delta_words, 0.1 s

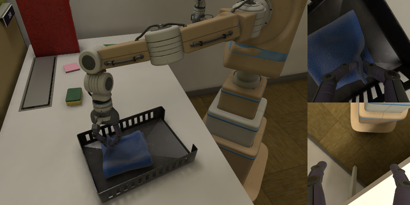R 239 553 1231, 0 100 0, -50 0 -87, 126, tips 0 -74 146, 0 74 147. L -152 622 528, 4 99 -15, -99 6 10, 0, tips 0 10 144, 0 -7 143. Camera 672, 0 64 77, 100 0 0

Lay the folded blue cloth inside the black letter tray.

R right 0 tipaway 0i500500500 L down 4 away 2 tipaway 0 close 1t500499498i500505496
